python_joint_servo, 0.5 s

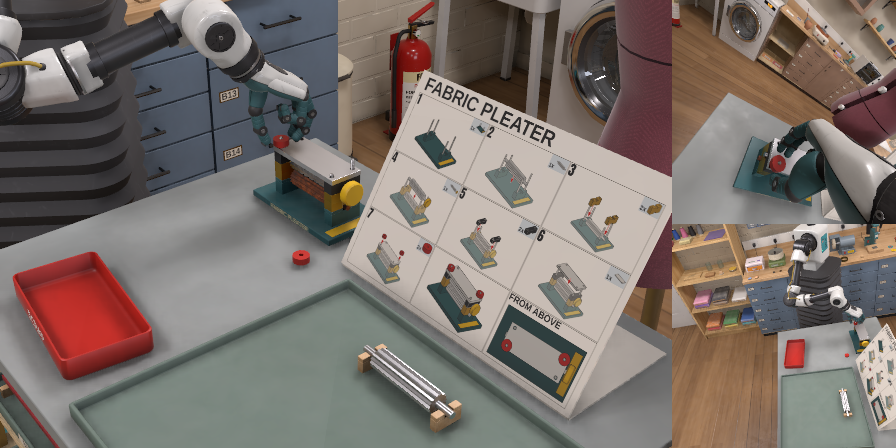R joints -3 43 118 49 -71 -4, 423 -336 118, 0 0 -100, 91 40 0, 33, tips 15 23 124, 23 71 126, 7 71 125, -10 40 62, -21 40 57. Torso joints 457. Base. Camera 428 -1702 786, 5 85 -52, 100 -6 0
arm.servo_j([-0.049, 0.758, 2.058, 0.847, -1.233, -0.073])
arm.gripper.move(0.033)
arm.move_thumb(0.015, 0.023, 0.124)
arm.move_index(0.023, 0.071, 0.126)
arm.move_middle(0.007, 0.071, 0.125)
arm.move_ring(-0.010, 0.040, 0.062)
arm.move_little(-0.021, 0.040, 0.057)
torso.move(0.457)
base.move(0.000, 0.000, 0.000)

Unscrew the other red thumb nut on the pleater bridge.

arm.servo_j([0.059, 0.211, 2.045, -0.162, -1.574, 0.597])
arm.move_index(0.024, 0.070, 0.126)
arm.move_ring(-0.010, 0.040, 0.065)
arm.move_little(-0.021, 0.039, 0.060)
